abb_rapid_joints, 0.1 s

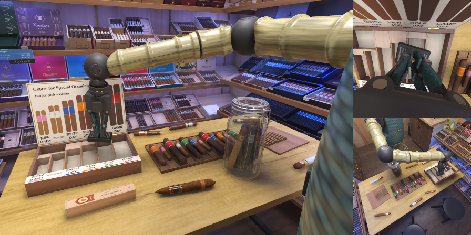R joints 92 26 77 82 88 72 -89, 878 -37 861, 14 3 -99, -54 -84 -10, 8. Torso joints 630. Base. Camera 156 228 1189, 70 -62 -36, -66 -76 1
MoveAbsJ [92.2,25.6,76.8,82.4,87.8,72.4,-89.4], vmax, fine, tool0;
g_MoveTo 8.1;
Set_torso [629.5];
Set_base [0.0,0.0,0.0];

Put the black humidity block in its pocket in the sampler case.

MoveAbsJ [91.7,19.9,77.1,76.1,88.3,71.6,-94.4], vmax, fine, tool0;
g_MoveTo 0.0;
